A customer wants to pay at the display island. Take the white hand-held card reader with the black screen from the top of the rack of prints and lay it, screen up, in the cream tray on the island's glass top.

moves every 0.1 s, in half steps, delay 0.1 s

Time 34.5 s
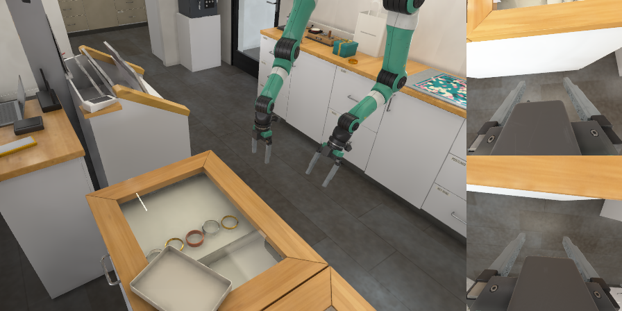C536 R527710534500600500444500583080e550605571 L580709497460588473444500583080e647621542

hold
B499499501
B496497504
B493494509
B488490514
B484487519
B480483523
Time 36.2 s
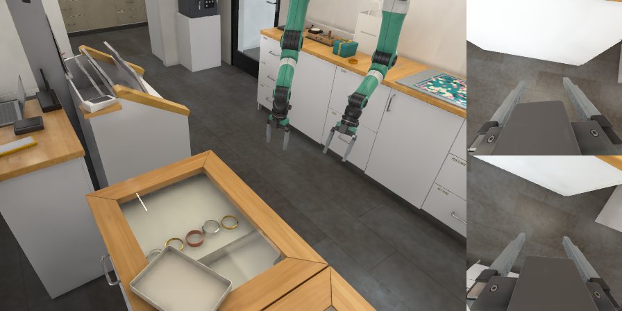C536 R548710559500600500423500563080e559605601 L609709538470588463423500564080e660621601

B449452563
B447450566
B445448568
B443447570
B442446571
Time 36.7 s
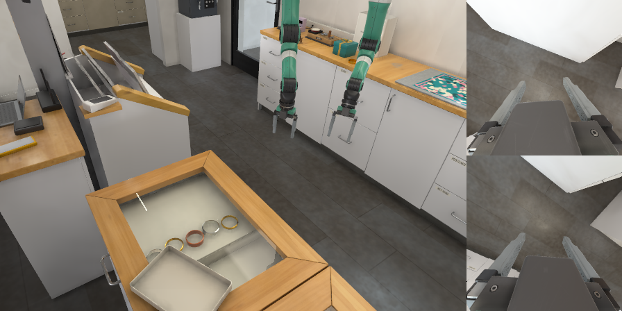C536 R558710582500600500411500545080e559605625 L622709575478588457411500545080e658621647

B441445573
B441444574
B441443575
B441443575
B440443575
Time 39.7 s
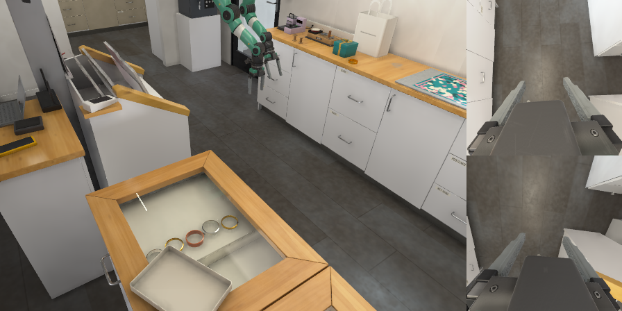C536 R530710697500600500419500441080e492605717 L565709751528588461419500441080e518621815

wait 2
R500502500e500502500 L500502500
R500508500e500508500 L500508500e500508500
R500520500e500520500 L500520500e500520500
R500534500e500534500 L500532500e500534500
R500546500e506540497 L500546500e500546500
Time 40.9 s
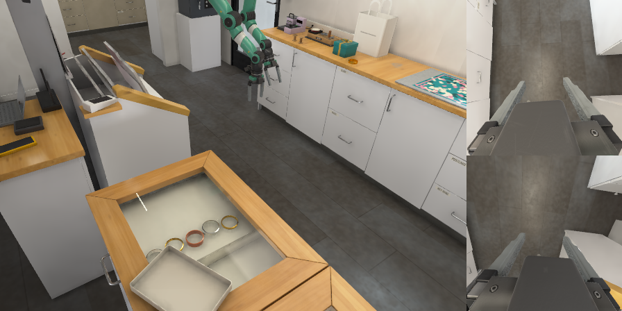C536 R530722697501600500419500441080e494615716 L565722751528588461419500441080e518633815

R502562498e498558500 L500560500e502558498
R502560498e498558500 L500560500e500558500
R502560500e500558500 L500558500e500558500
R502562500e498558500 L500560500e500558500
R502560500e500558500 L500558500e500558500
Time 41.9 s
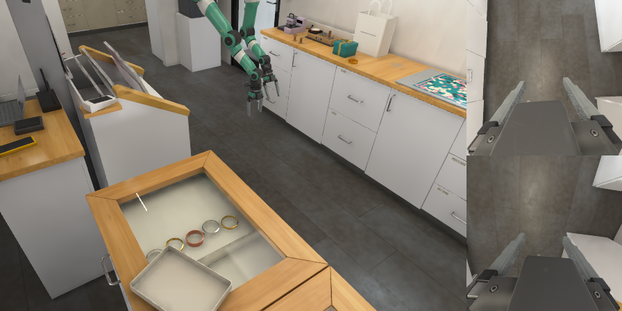C536 R530748697501600499419501441080e494640716 L565747751528588461419500441080e518658815

R502556500e500558500 L500554500e498556502
R502548500e483574510 L500544500e495554507
R502534500e483560510 L500530500e497540506
Re485538508 L500516500
R500506500
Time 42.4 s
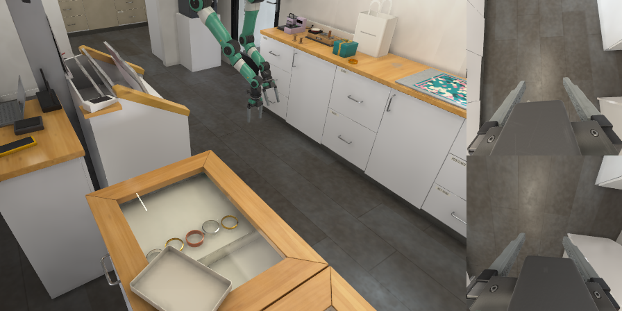C536 R530759697500600500419500441080e492654717 L566758751528588461419500441080e518670815

hold
hold
L500502500
hold
R498500496
R482500470500504500500
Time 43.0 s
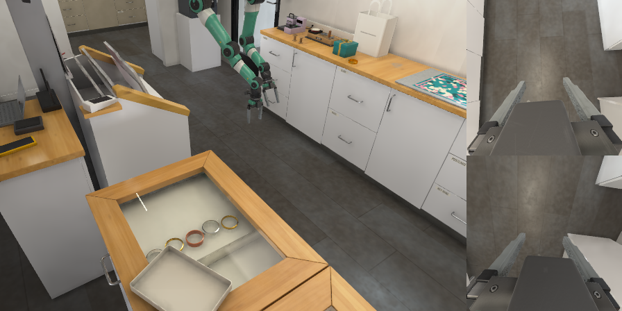C536 R530759697500600500419500441080e492655717 L565758751528588461419500441080e518670815

R462502438498510500500
R439502409498516500500
R424500392496520502500
R412498390496520502500
R408498388494520503500
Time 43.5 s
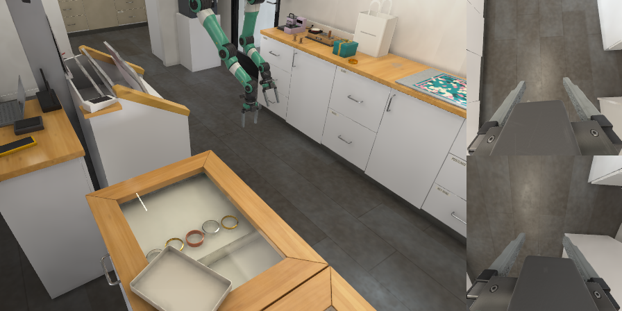C536 R520759682500600499414499448080e488655711 L565758751528588461419500441080e518670815

R400498393494520503500
R395496398494520503500
R391494402494520503500
R388492407492520503500
R384490411492518503500
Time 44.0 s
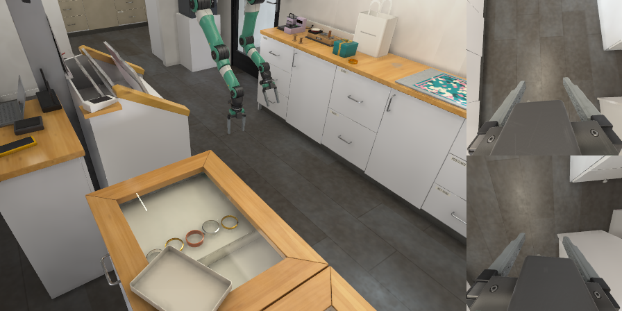C536 R499759660498600496408497461080e478654699 L565758751528588461419500441080e518670815

R383488415490518503500
R379486420490518501500
R378484422488518503500
R376480424488518503500
R376476424487516506500
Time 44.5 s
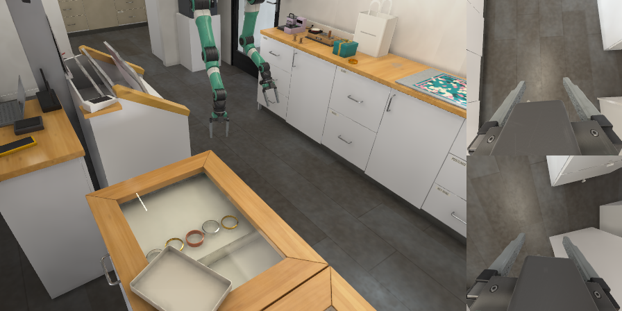C536 R474756643496599490404494474080e465654693 L565759751528588461419500441080e518670815

R374472429486516504500
R373468433485514506500
R373462435485514506500
R373458437483514508500
R374454439483514508500
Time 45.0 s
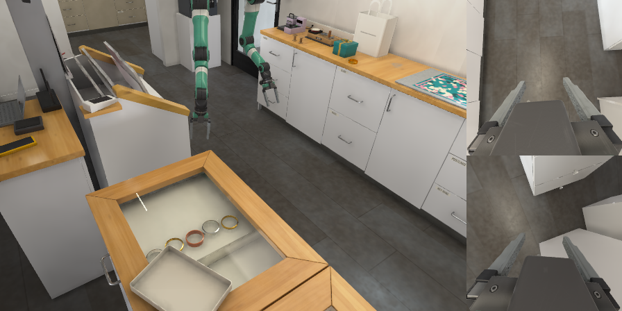C536 R448749628492598481402489486080e452653689 L565759751528588461419500441080e518670815

R374450441481514508500
R374444443481514508500
R375440447479512511500
R377434450479512513500
R378428454477512513500
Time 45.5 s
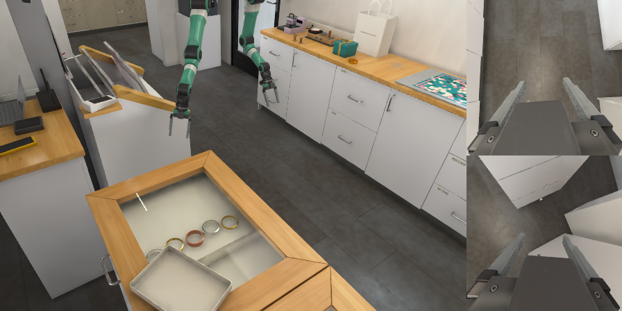C536 R421738616484594469402482497080e441651688 L565759751528588461419500441080e518670815

R378424458477512513500
R379420462477512513500
R381416466477512513500
R384410470477514511500
R384406476477514511500
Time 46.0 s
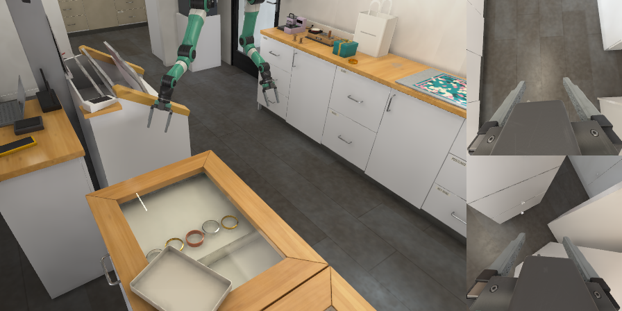C536 R396721608473586456404474509080e432651690 L565759751528588461419500441080e518670815

R385404482475514511500
R388404489475514511500
R389404497475516509500
R388404506475516507500
R387404514474518505500
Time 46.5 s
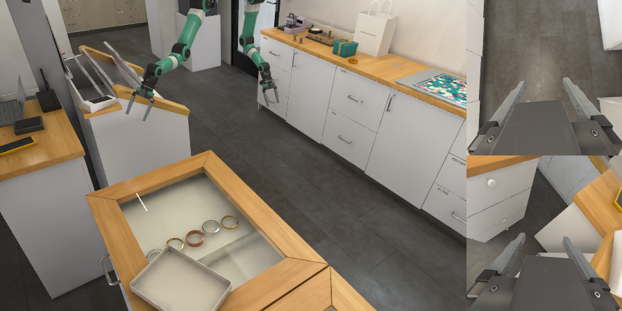C536 R372701605462575445407471524080e424650692 L565759751528588461419500441080e518670815

R386410526474518503500
R386418538474520499500
R383434552471522493500
R383448565470524487500
R388466574472524481500
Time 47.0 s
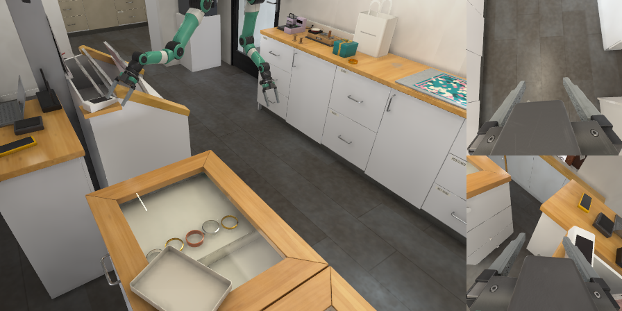C536 R348684612454564438412478542080e415649697 L565759751528588461419500441080e518670815

R399480577473524479500
R416490571477520481500
R435498560482516484500
R458500539489510489500
hold
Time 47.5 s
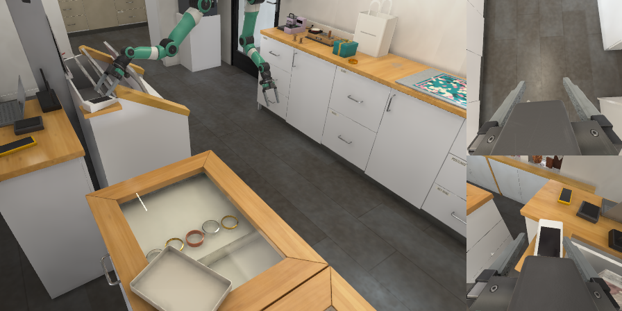C536 R329680626453559434418498557080e406648705 L565759751528588461419500441080e518670815

R495500507
hold
hold
R498508502502502500500
R497518504502504498500
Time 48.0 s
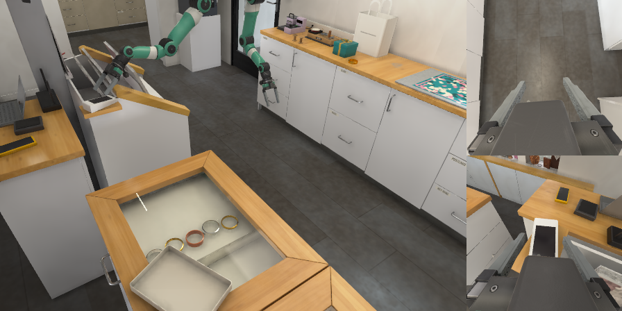C536 R328680628453559434418500558080e404648706 L565759751528588461419500441080e518670815

R497532504
R497544504504504498500
R498550504504502498500
R500552502506500497500
R502548502504500498500
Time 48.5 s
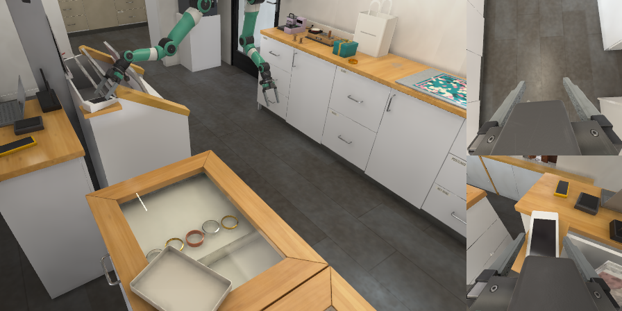C536 R327688629453561436420500560080e404647706 L565759751528588461419500441080e518670815

R500542502504500498500
R500532500
R500520500502500498500
R500510500
hold
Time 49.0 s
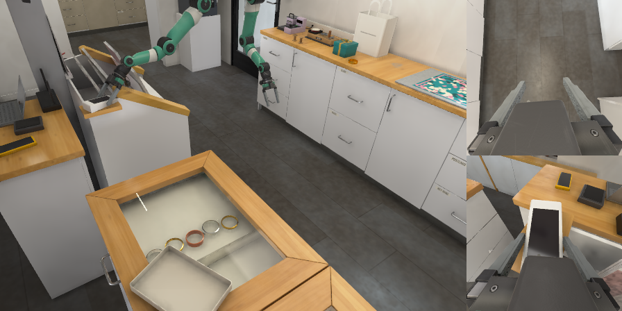C536 R327695629454563438420500560080e403646705 L565759751528588461419500441080e518670815

hold
R500500500500500500460
R500500500500500500460
R500500500500500500460
R500500500500500500490
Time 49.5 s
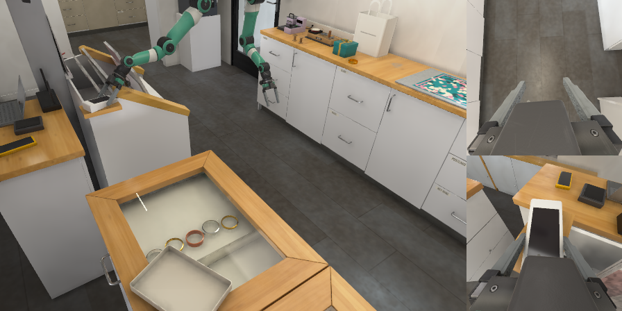C536 R327695629454563438420500560075e403645705 L565759751528588461419500441080e518670815

R500498500500500500490
R500486498500500500490
R498472496500502502500
R495450491498504502500
R492434485497506504500
R489418479495508505500
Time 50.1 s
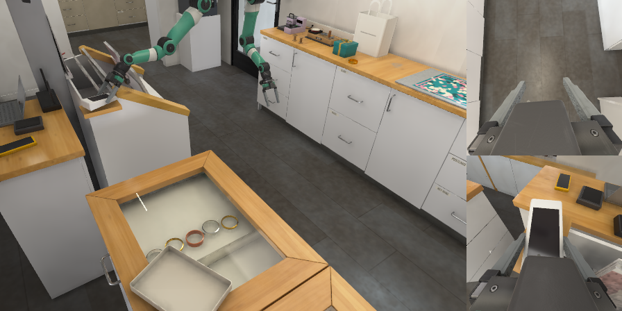C536 R327691628453563438421500561075e403646705 L566759751528588461419500441080e518670815

R487406473495510505500
R484400466495510505500
R483400460495508505500
R483410458495506505500
R483422462496506502500
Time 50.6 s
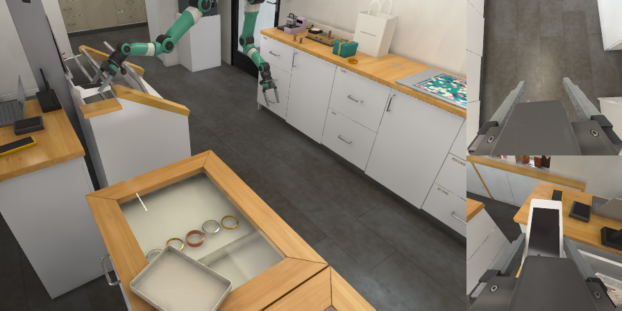C536 R324672622447560440425500566075e402641700 L566759751528588461419500441080e518670815

R486438465
R489450473498502502500
R492468483
hold
hold
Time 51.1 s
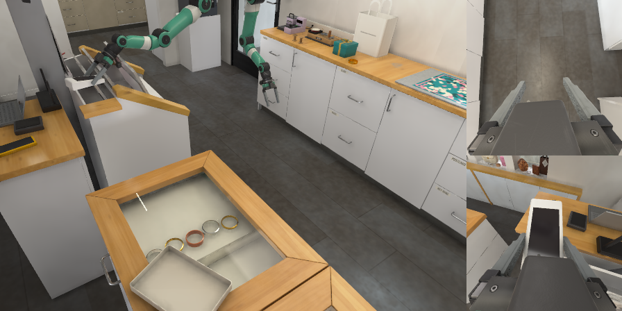C536 R322661616445559440426500567075e399632695 L565759751528588461419500441080e518670815

R500498498498500500500
hold
R500498500
B503500500
B507499501
B513497502
B519496502
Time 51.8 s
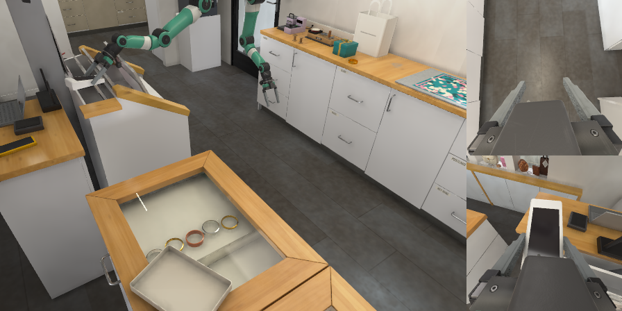C536 R322661615446558440426500567075e400631694 L566759750528588461419500441080e518670815

B524495502
B530494503
B535493504
B540492505
B544491505
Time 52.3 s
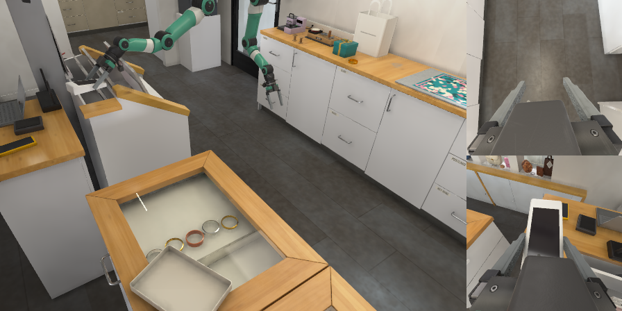C536 R329661602446558439425500566075e406632681 L571759739529588462420500440080e523670803

B549490506
B554489506
B558488507
B561488507
B565487507
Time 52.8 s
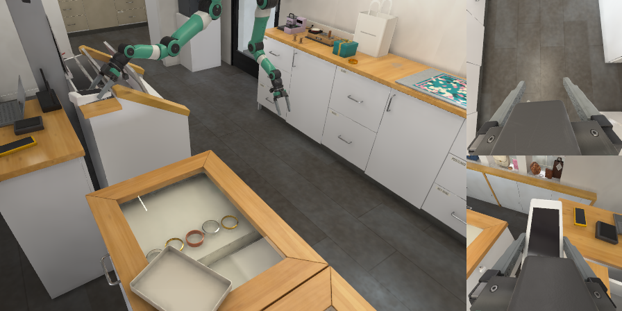C536 R343661576447558438424500565075e418632657 L583759718530588462421500438080e533670781

B568486508
B571486508
B573485509
B576485508
R500498498 B578484509
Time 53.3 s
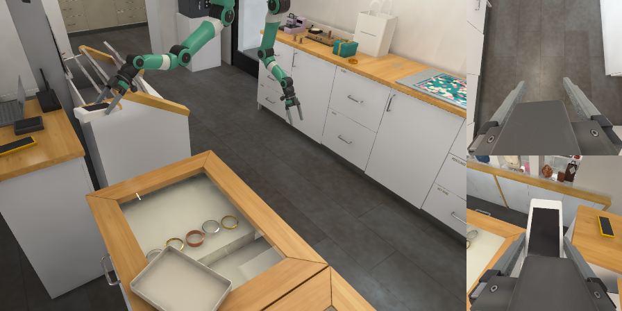C536 R363661541449558437422500563075e436631623 L599759689531588463423500436080e548670751

B579485509
B579484509
B580484509
B581484509
B581484509
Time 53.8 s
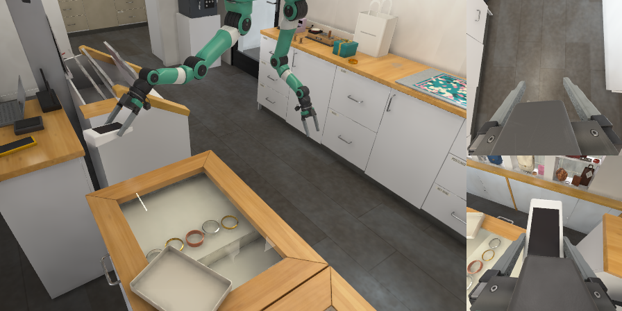C536 R387661501451559435420500560075e458631586 L618759657532588464425500434080e565670717

B580484509
B578484509
B577485509
B575485509
B574486509
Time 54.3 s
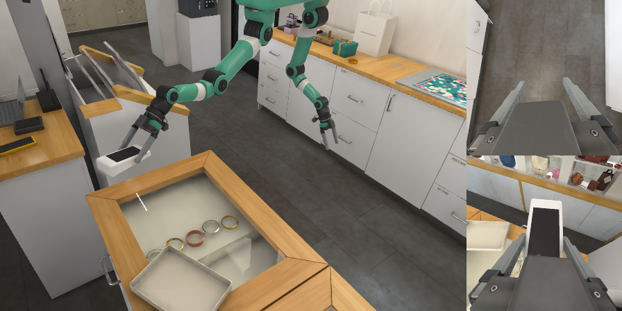C536 R413661461453558434418500558075e481631549 L639759624533588465427500432080e584670683

B571486508
B568486508
B564487507
B561488507
B557489506
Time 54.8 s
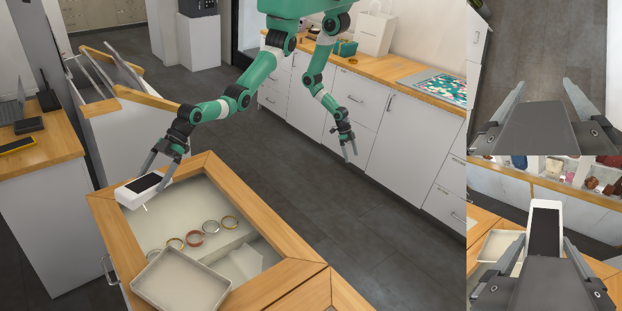C536 R437661427455558432417500556075e502631516 L658759596534588466429500430080e602670653

B553489506
B549490506
B545491505
B540492505
B534493504
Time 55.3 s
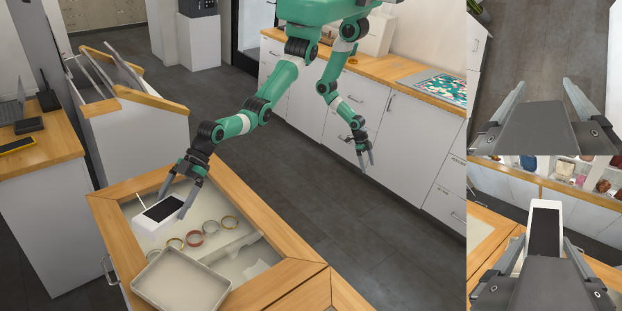C536 R456661402456558432416500554075e519631493 L674759576534588467430500428080e616670632

B528494503
B523495502
B518496502
B513498502
B507499501
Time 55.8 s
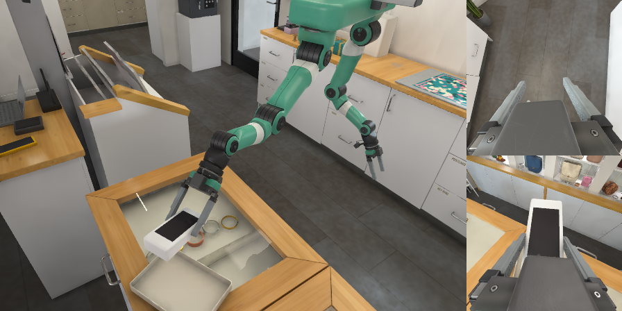C536 R465661389457558431415500553075e528631480 L681759565535588467431500427080e623670620

hold
hold
hold
hold
hold
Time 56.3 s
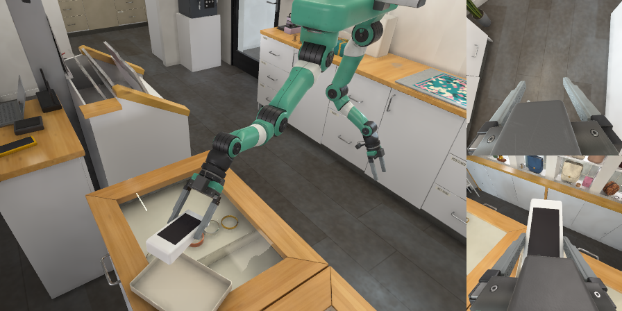C536 R467661388457558431415500553075e529631479 L682759564535588467431500427080e624670619

hold
R500504500 L500506500
R500514500e500516500 L500516500e500516500
R500528500e500530500 L500530500e500530500
R500542500e500544500 L500542498e500546502
R500550500e500550500 L500552498e502550500
R500560500e500554500 L500562498e505552495
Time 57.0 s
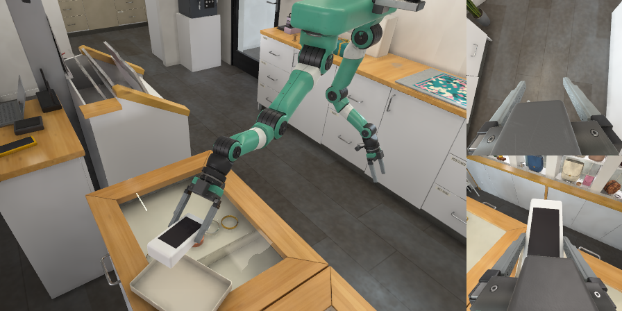C536 R467665388457559431415500553075e529635479 L683763564535588467431500427080e624674619

R500558500e500552500 L500560500e503552496
R500554500e500552500 L500556500e502552498
R498546498e500550500 L498548500e498552502
R498548498e500552500 L498550498e498552502
R500550498e500552500 L500552498e500554500
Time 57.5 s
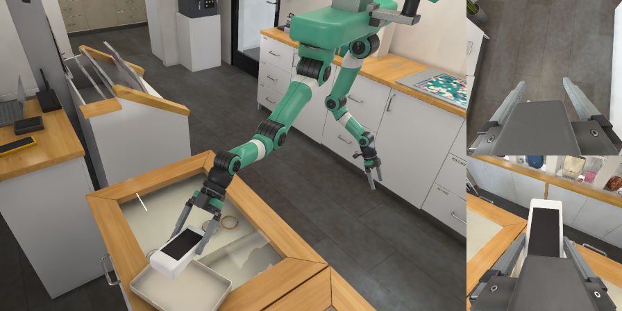C536 R467677388457559431415500553075e529646479 L683775564535588467431500427080e625685618

R500550500e500554500 L500552498e500554500
R500550500e500554500 L500552500e500554500
R500552500e500554500 L500554500e500554500
R500550500e500554500 L498552500e500552500
R500548500e500552500 L500550498e500552500
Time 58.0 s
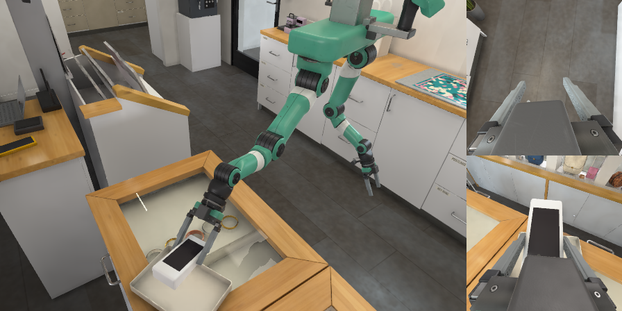C536 R467688388457559431415500553075e529657479 L682786564535588467431500427080e625696618

R500546500e500550500 L500548498e498550502
R500548498e500550500 L500550500e500550500
R500548498e500550500 L500550500e500550500
R500548498e500550500 L500550500e500550500
R500548500e500550500 L500550498e500550500
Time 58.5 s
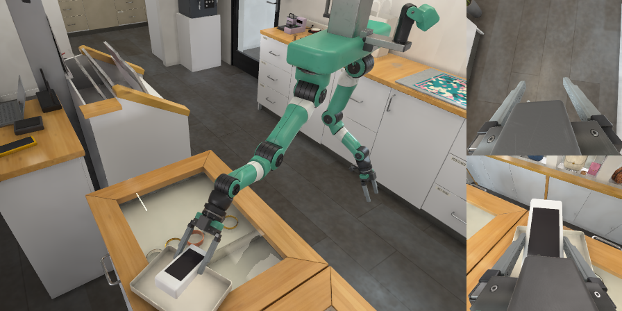C536 R467699388457559431415500553075e529668479 L683796564535588467431500427080e625707618

R498544500e500550500 L498548498e498550502
R498546500e500552500 L500548498e498552502
R498542500e500552500 L500544500e495552505
R500534500e500548498 L500536500e495548505
R500520500e500532498 L498524500e495532505
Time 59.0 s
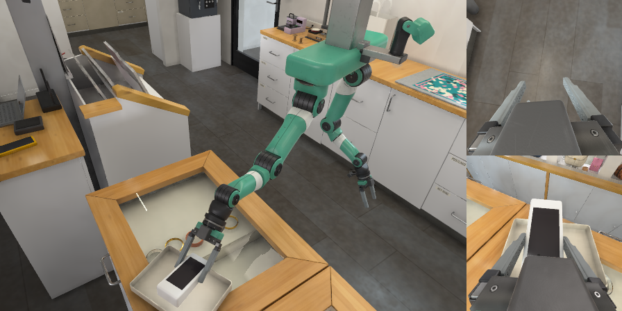C536 R467709388457559431415500553075e529678479 L683807564535588467431500427080e625717618

hold
hold
hold
hold
R496508502500502500500
R495518505
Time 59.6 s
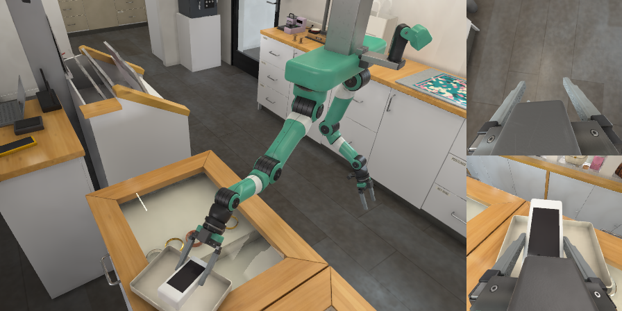C536 R467711388457559431415500553075e529682479 L682809564535588467431500427080e624721619

R493532507502502498500
R495544507504502498500
R497552504505500495500
R498556502505500495500
R500546502506500497500
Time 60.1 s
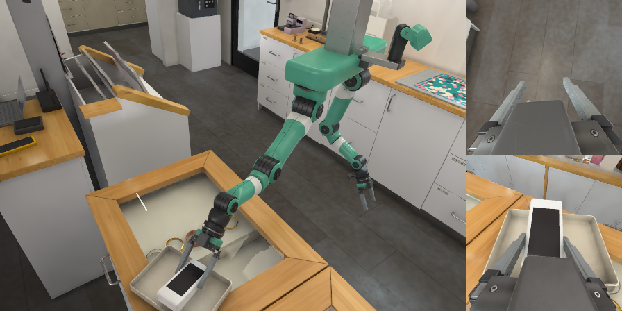C536 R466718389457561433416500554075e529682479 L682810564535588467431500427080e624721619

R500536502
R500518500502500500500
hold
hold
hold
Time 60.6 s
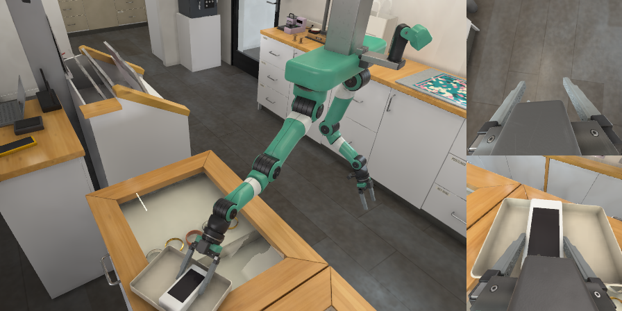C536 R466725389458563435416500554075e528680478 L682810564535588467431500427080e624721619

hold
R500504500500500500510
hold
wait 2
R500490500
R500476500
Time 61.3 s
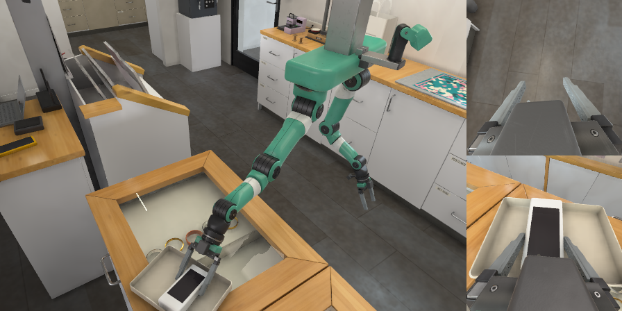C536 R466726389458563435416500554080e528679478 L682810564535588467431500427080e624721619

R500454500498500500500
R500434498494500503500
R500414498487500508500
R498402496479500513500
R498400498478500515500
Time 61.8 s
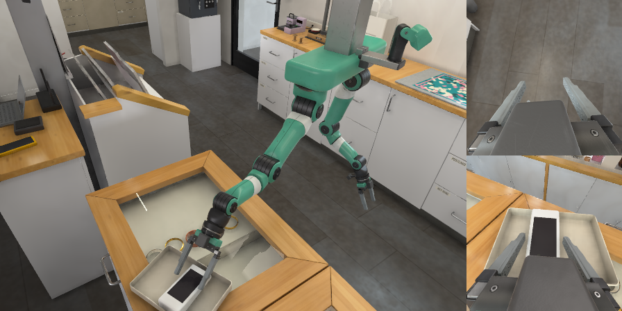C536 R466716389458561433416501554080e528682479 L682810564535588467431500427080e624721619

R498408496478500515500
R498428496483500512500
R500460498489500507500
hold
hold
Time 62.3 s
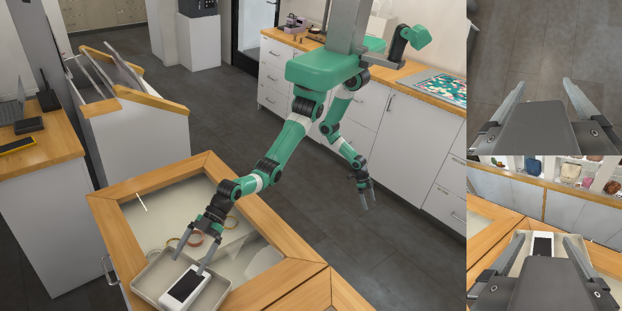C536 R465698388453547425416500554080e530686481 L682810564535588467431500427080e624721619

hold
hold
hold
hold
hold
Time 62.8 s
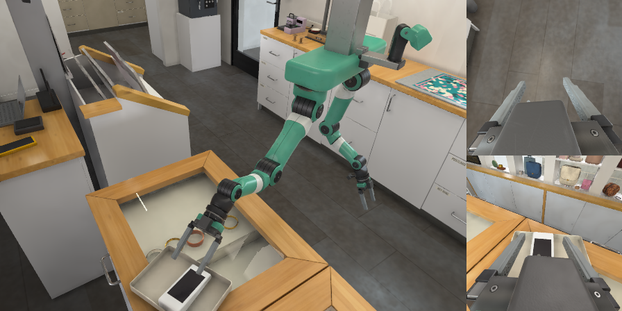C536 R465698388452546425416500554080e530687481 L682810564535588467431500427080e624721619

hold
hold
hold
hold
hold
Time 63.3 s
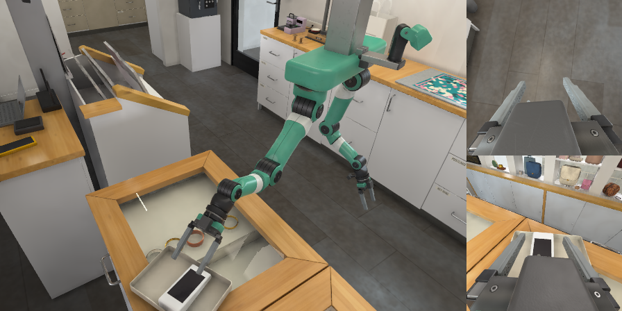C536 R465698388452546425416500554080e530687481 L682810564535588467431500427080e624721619

done
